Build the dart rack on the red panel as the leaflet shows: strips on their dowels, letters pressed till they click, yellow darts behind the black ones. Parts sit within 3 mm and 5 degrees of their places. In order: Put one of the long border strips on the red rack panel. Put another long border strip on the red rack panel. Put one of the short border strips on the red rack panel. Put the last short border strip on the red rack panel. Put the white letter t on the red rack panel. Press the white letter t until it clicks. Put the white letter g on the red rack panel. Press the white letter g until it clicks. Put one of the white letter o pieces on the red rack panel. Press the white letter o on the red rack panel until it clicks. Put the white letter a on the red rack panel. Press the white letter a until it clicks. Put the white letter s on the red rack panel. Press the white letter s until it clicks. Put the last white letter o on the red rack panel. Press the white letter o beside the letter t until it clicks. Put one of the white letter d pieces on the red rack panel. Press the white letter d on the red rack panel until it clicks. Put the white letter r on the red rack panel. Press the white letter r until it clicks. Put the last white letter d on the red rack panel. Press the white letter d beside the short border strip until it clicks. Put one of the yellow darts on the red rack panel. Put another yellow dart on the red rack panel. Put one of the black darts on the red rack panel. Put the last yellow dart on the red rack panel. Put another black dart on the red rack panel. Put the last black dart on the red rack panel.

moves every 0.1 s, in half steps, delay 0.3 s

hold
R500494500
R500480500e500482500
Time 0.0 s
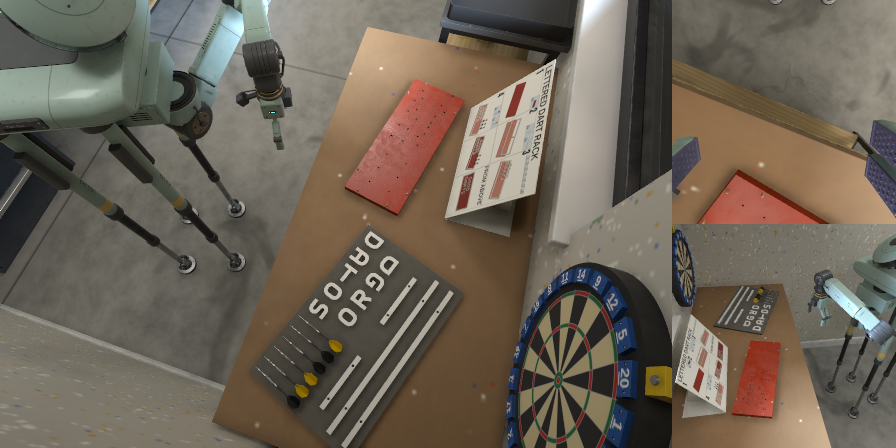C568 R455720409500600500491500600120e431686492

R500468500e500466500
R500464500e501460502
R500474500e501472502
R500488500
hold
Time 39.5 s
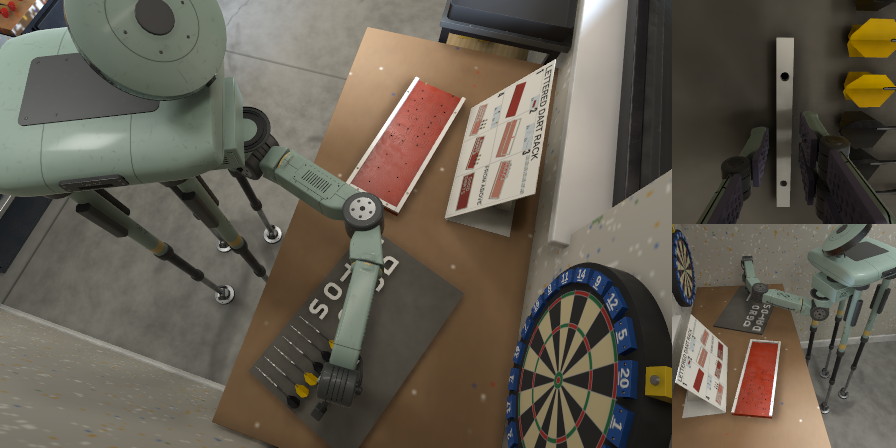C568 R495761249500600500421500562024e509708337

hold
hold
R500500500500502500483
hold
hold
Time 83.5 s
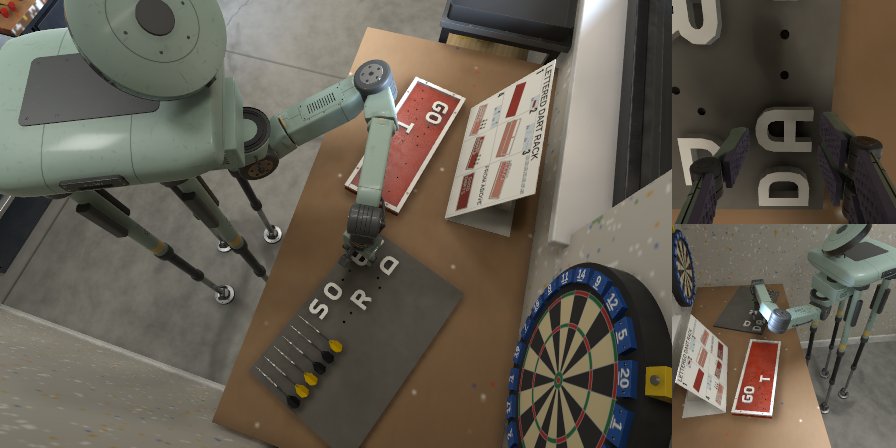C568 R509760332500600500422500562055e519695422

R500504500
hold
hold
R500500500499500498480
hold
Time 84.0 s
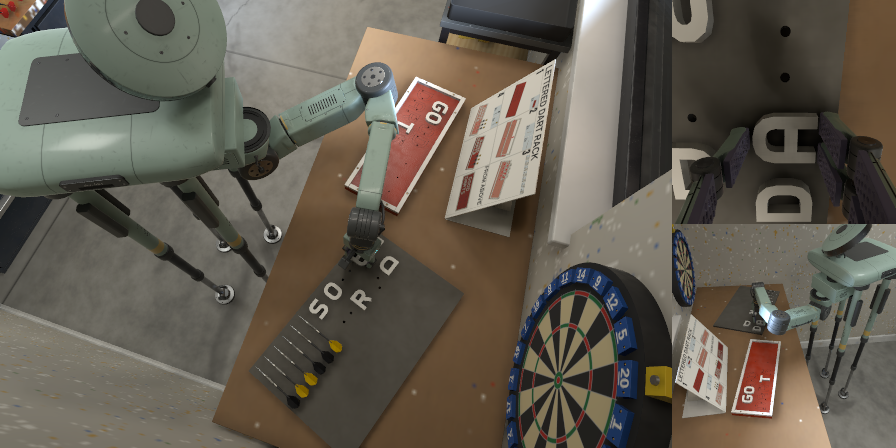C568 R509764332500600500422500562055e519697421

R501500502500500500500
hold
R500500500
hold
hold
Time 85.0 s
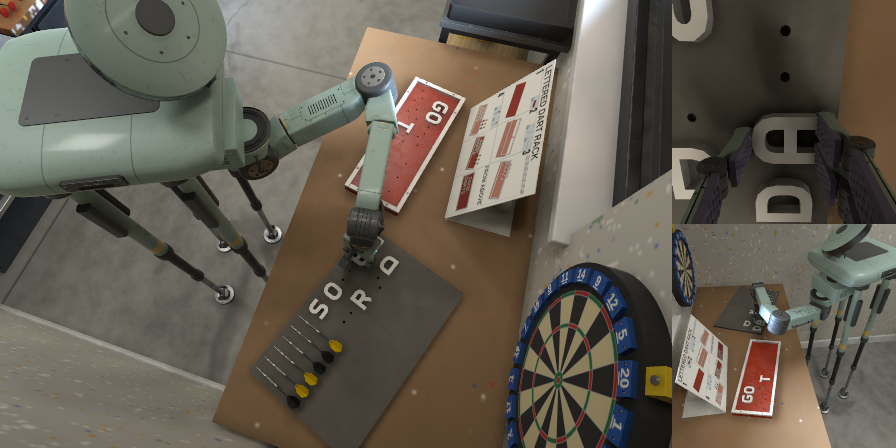C568 R509764332500600500422500562049e519697422

R505434513
R513426532
R527438567
R538460600501498502500
R544482619501496502500
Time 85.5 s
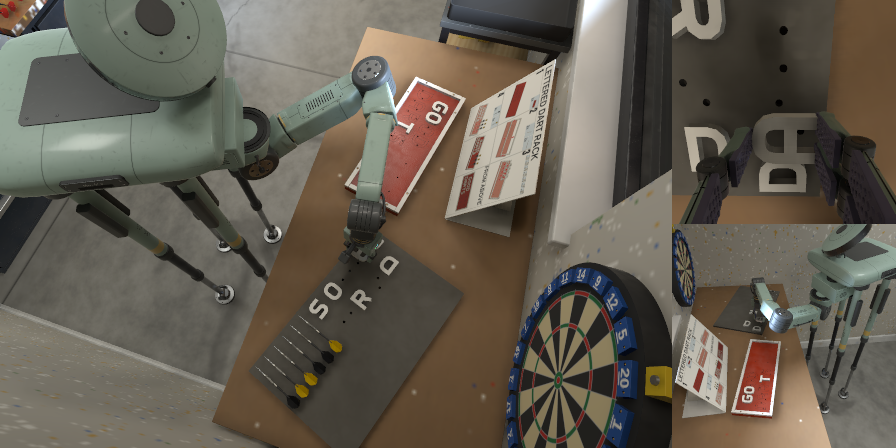C568 R509756333500600500422500562049e517693423

R550494625
R550500625502496499500
R549502624502496499500
R548502626502496499500e422518574
R548502626503496501500e416494564
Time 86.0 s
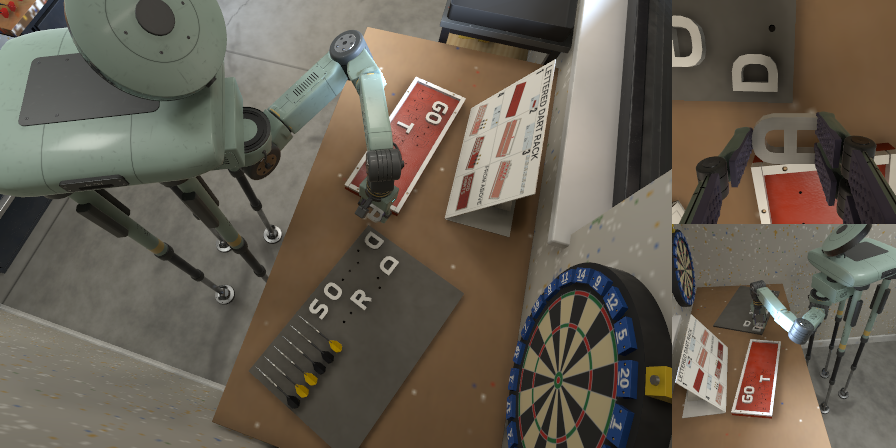C568 R521746361500600499421500561049e504695447

R547502625503494501500e425496550
R550500625502494499500e434512542
R549502624502496499500e439506535
R550502625502496499500e441484525
R548500626502496499500e450484518
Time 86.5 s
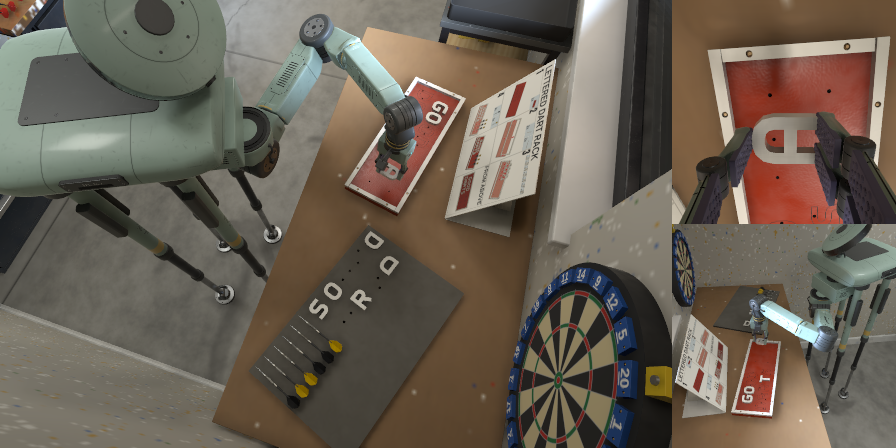C568 R533746394500600499418500557049e483699466

R549500624502496499500
R550502625502496499500
R549504624502496499500
R550506625502496499500
R548514622502496499500
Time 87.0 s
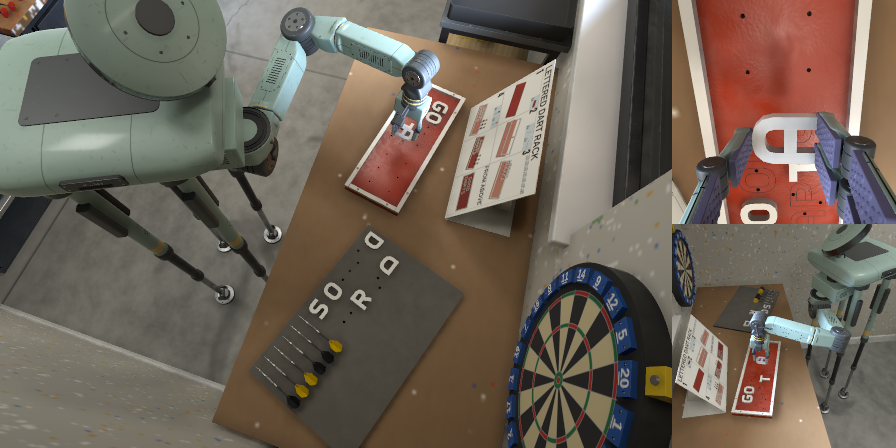C568 R546746427500600499416500554049e470699473

R542530602
R533544582504498498500
R523548556
R516544537
R509528516
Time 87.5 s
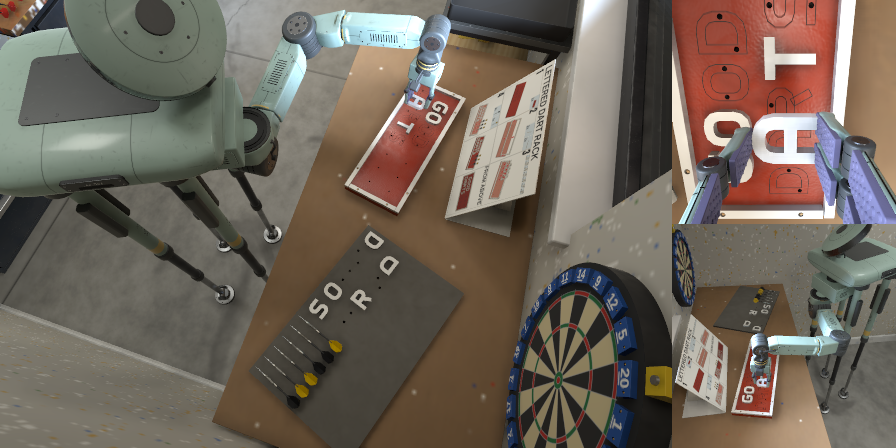C568 R557750456499600499415500552049e470703474

hold
hold
R500500500
R500502500
R500508500
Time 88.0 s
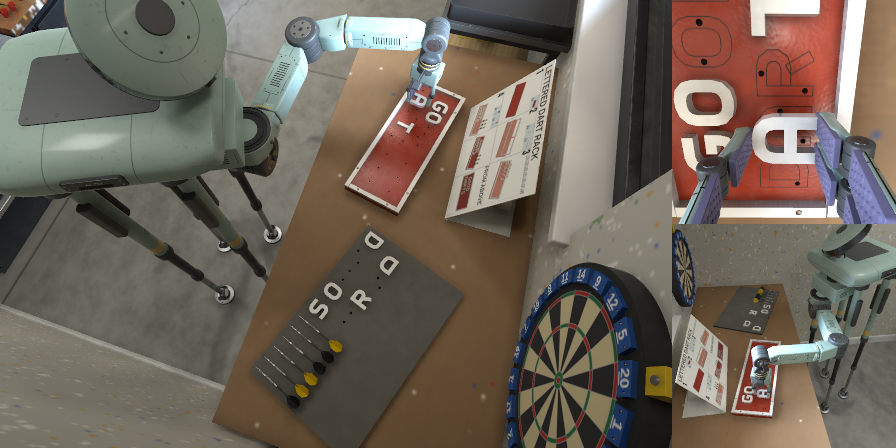C568 R560757463500600500414500552049e471708474

R500516500
R500518500
R500518500
R500514500
R500510500500500500510
R500506500500500500506
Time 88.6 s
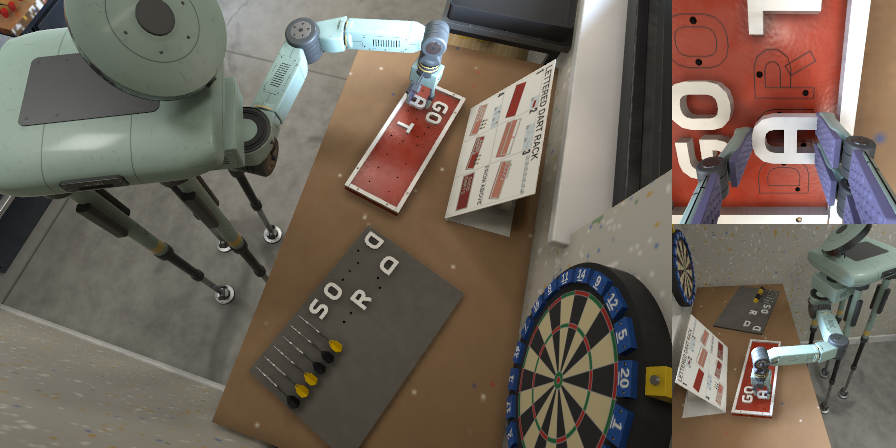C568 R560760463500600500414500552049e471709474

hold
hold
hold
R500490500
R500482500
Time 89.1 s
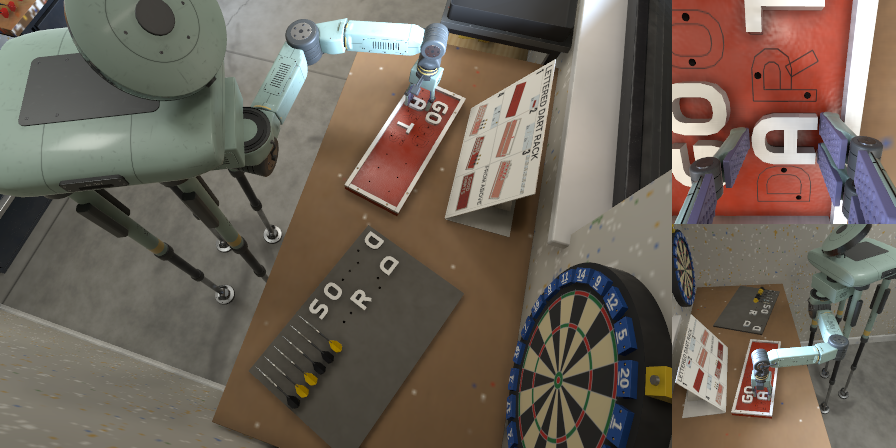C568 R560762463500600500414500552055e471710474

R500484500
hold
hold
R500500500500500500479
hold
